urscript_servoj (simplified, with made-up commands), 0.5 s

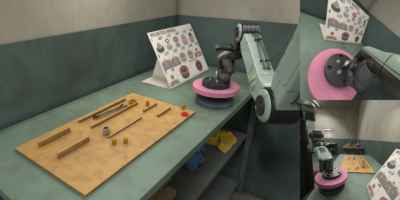R joints 34 19 102 2 -83 -2, 597 -320 102, 2 -1 -100, 85 -52 2, 0, tips 21 42 129, 24 68 131, 8 52 87, -13 49 77. Torso joints 693. Base. Camera -116 556 493, 75 -52 -41, -57 -82 0
servoj([0.5993, 0.3333, 1.7770, 0.0356, -1.4442, -0.0411])
rq_move(255)
set_thumb([0.021, 0.042, 0.129])
set_index([0.024, 0.068, 0.131])
set_middle([0.008, 0.052, 0.087])
set_ring([-0.013, 0.049, 0.077])
set_torso([0.693])
set_base([0.000, 0.000, 0.0000])

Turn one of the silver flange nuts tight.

servoj([0.4217, 0.3687, 1.7196, -0.4695, -1.5845, 0.6829])
set_thumb([0.023, 0.049, 0.125])
set_index([0.025, 0.061, 0.127])
set_middle([0.008, 0.052, 0.085])
set_ring([-0.013, 0.049, 0.076])
set_base([0.000, 0.000, 0.0001])
